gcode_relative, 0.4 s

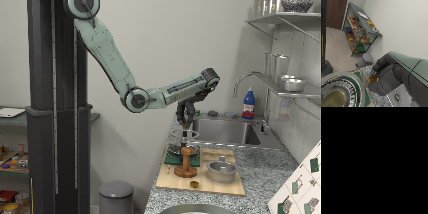R 131 511 1052, -1 0 -100, -99 16 1, 22, tips 20 36 148, 31 76 149, 8 78 149, -13 48 76. Base. Camera 1224 -584 1466, -74 63 -22, 64 77 5

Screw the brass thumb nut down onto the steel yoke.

G91 G1 X0.4 Y0.0 Z-1.8 A0.0 B-0.1 C-5.5 S7.1
M100 (thumb) -1.0 -4.4 2.9
M100 (index) 0.5 0.0 1.0
M100 (middle) -0.8 1.1 0.9
M100 (ring) 0.0 1.1 -4.9
